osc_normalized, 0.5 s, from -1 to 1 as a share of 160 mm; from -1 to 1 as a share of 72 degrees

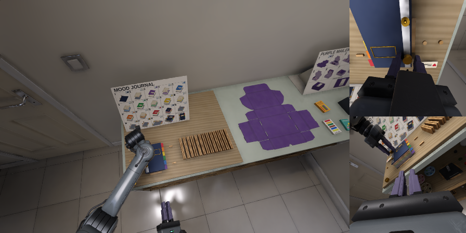R 173 45 871, 94 20 -26, 5 -87 -48, 13. L 434 174 873, 0 0 -100, 1 100 0, 33. Base. Head 0 62. Camera 224 0 1688, 47 0 -88, 0 -100 0

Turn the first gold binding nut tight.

[0.000, 0.000, 0.000, 0.000, 0.000, 0.000, 0.73, 0.000, 0.000, 0.000, 0.000, 0.000, 0.002, 0.58, 0.000, 0.000, 0.000, 0.000, 0.000]
